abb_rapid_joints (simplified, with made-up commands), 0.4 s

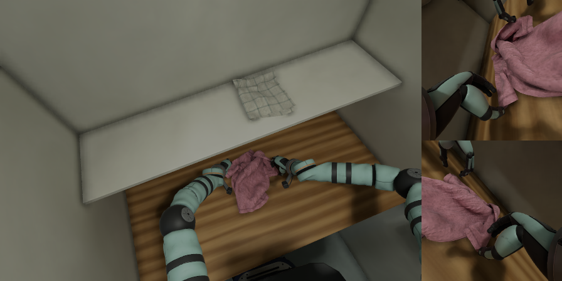R joints 55 48 -75 92 45 -53 82, 528 -158 53, 3 6 -100, 98 19 4, 34, tips 12 16 105, 18 62 105, 3 62 105. L joints 87 23 -125 60 60 -7 53, 601 60 46, 17 9 -98, -67 74 -5, 34, tips 13 -16 104, 18 -62 105, 3 -63 105. Torso joints 341. Base. Camera 190 138 1003, 52 -5 -85, -28 -95 -11
T_ROB_R: MoveAbsJ [54.6,47.9,-75.5,91.9,44.5,-53.1,81.9], v10, fine, tool0;
T_ROB_R: g_MoveTo 33.7;
T_ROB_R: Set_thumb [12.2,15.9,104.7];
T_ROB_R: Set_index [17.6,62.2,105.3];
T_ROB_R: Set_middle [3.1,62.2,105.1];
T_ROB_L: MoveAbsJ [86.6,22.6,-124.8,59.9,59.7,-7.4,53.0], v10, fine, tool0;
T_ROB_L: g_MoveTo 33.6;
T_ROB_L: Set_thumb [12.6,-16.2,104.1];
T_ROB_L: Set_index [17.8,-62.4,105.5];
T_ROB_L: Set_middle [3.5,-62.5,105.1];
Set_torso [341.1];
Set_base [0.0,0.0,0.0];

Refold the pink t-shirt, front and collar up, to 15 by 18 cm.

T_ROB_R: MoveAbsJ [54.4,47.7,-75.4,91.7,44.3,-53.3,82.2], v10, fine, tool0;
T_ROB_R: Set_thumb [12.3,15.6,104.7];
T_ROB_R: Set_index [17.5,62.3,105.2];
T_ROB_R: Set_middle [3.2,62.3,105.0];
T_ROB_L: MoveAbsJ [86.4,22.0,-125.3,59.0,60.1,-7.0,52.9], v10, fine, tool0;
T_ROB_L: Set_thumb [12.7,-16.0,104.1];
T_ROB_L: Set_index [17.8,-62.5,105.4];
T_ROB_L: Set_middle [3.5,-62.6,105.1];
Set_base [0.0,-0.1,0.0];
